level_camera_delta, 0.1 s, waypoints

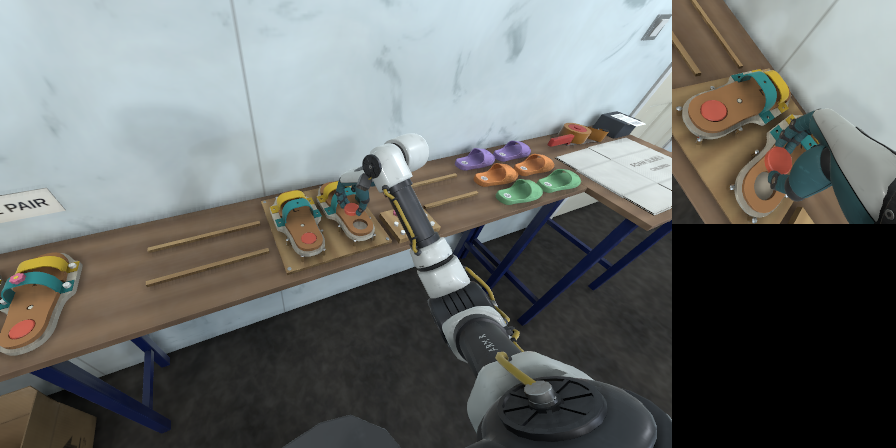R 63 484 550, 0 100 0, -73 0 68, 30, tips 15 24 124, 23 69 125, 6 69 125, -10 42 56, -22 42 51. Base. Head -30 40. Camera 583, 3 71 71, 100 -5 0

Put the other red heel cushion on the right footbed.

R526536498500499500485t501511498i500495499m500495499r500500500l501499501 B500500500 E501500
